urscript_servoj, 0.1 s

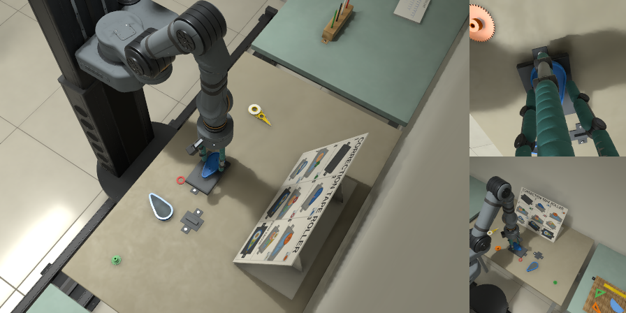R joints 17 -10 33 146 -3 0 -124, 433 -72 42, 0 0 -100, 87 50 0, 55. Torso joints 772. Camera 826 -633 1308, -24 41 -88, 84 54 3
servoj([0.2943, -0.1774, 0.5802, 2.5543, -0.0536, 0.0048, -2.1616])
rq_move(145)
set_torso([0.772])

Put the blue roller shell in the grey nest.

servoj([0.2948, -0.1781, 0.5782, 2.5549, -0.0590, 0.0055, -2.1632])
rq_move(156)
